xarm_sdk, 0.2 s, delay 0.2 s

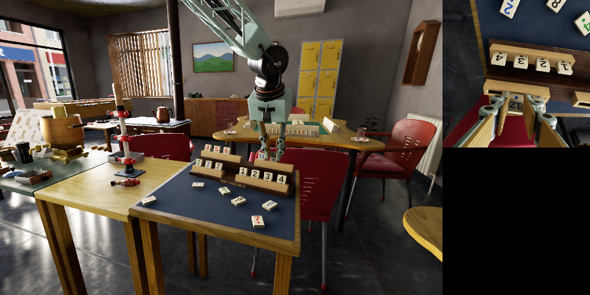R 990 -650 129, 41 -6 -91, 16 99 0, 28. Base. Camera 238 -715 370, 90 33 -29, 34 -94 -1
arm.set_servo_cartesian([990.3, -650.4, 128.5, 179.7, 24.2, 170.7])
arm.set_gripper_position(136)
base.move(0.0, 0.0, 0.0)

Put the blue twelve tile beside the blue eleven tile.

arm.set_servo_cartesian([987.4, -649.7, 117.7, 179.7, 24.0, 170.7])
arm.set_gripper_position(114)
